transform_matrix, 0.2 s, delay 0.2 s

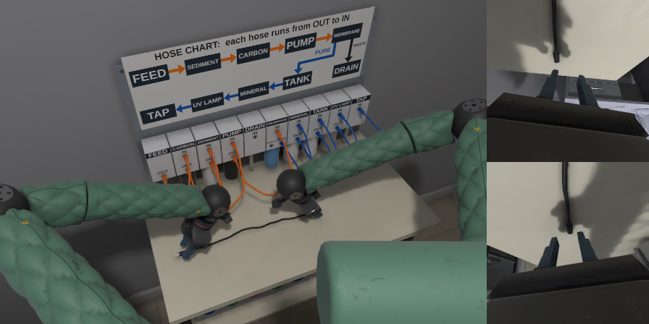R 638 -201 821, 9 -49 -86, 100 8 6, 37. L 599 236 847, -4 51 -86, -100 4 6, 37. Camera -40 217 1827, 68 -18 -71, -28 -96 -3
right matrix: -0.040 0.995 0.088 0.638 0.865 0.078 -0.495 -0.201 -0.499 0.056 -0.865 0.821; gripper: 0.037
left matrix: -0.064 -0.997 -0.037 0.599 -0.861 0.036 0.508 0.236 -0.505 0.064 -0.861 0.847; gripper: 0.037

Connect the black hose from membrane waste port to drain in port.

right matrix: 0.064 0.997 -0.034 0.647 0.862 -0.072 -0.502 -0.183 -0.503 0.002 -0.864 0.817
left matrix: 0.088 -0.995 -0.056 0.622 -0.862 -0.104 0.496 0.229 -0.499 0.005 -0.866 0.819
